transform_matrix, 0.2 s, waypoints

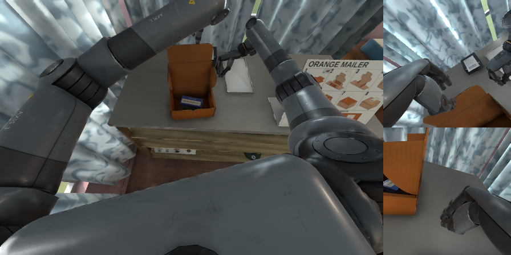R 649 -316 867, -23 26 -94, 57 82 9, 0, tips 16 41 123, 24 51 125, 6 50 124, -13 51 121. L 611 -162 1100, 9 -1 -100, -98 15 -9, 29, tips 16 -24 123, 26 -69 125, 6 -70 125, -15 -70 121. Base. Head -14 62. Camera 113 -16 1354, 46 -11 -88, -24 -97 0
right matrix: -0.790 0.571 -0.225 0.649 0.517 0.817 0.257 -0.316 0.331 0.087 -0.940 0.867; gripper: 0.000; thumb: 0.016 0.041 0.123; index: 0.024 0.051 0.125; middle: 0.006 0.050 0.124; ring: -0.013 0.051 0.121
left matrix: -0.155 -0.984 0.090 0.611 -0.988 0.155 -0.008 -0.162 -0.006 -0.090 -0.996 1.100; gripper: 0.029; thumb: 0.016 -0.024 0.123; index: 0.026 -0.069 0.125; middle: 0.006 -0.070 0.125; ring: -0.015 -0.070 0.121
base: 0.000 0.000 0.000
head: -0.246 1.081

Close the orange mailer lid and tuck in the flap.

right matrix: -0.853 0.492 -0.174 0.638 0.411 0.839 0.357 -0.276 0.321 0.233 -0.918 0.853; thumb: 0.018 0.043 0.122; index: 0.024 0.049 0.124; middle: 0.006 0.049 0.123; ring: -0.013 0.052 0.121
left matrix: -0.155 -0.984 0.090 0.611 -0.988 0.155 -0.008 -0.162 -0.006 -0.091 -0.996 1.100; thumb: 0.017 -0.024 0.123; middle: 0.006 -0.069 0.125
